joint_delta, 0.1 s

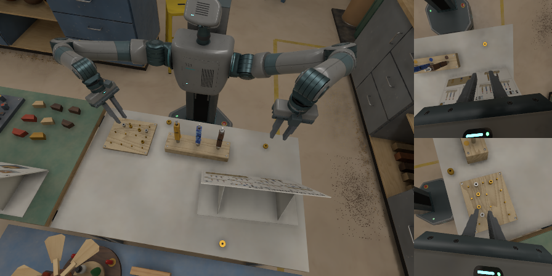R joints 101 78 -76 129 -67 85 -10, 443 -321 902, 16 36 -92, 91 -42 -1, 26. L joints 147 48 -121 92 -54 103 39, 524 357 1086, 0 0 -100, -1 100 0, 36. Torso joints 484. Base. Camera 998 110 1756, -52 -2 -85, -15 99 7

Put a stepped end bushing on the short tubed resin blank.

R498501499501495500498500 B500500500
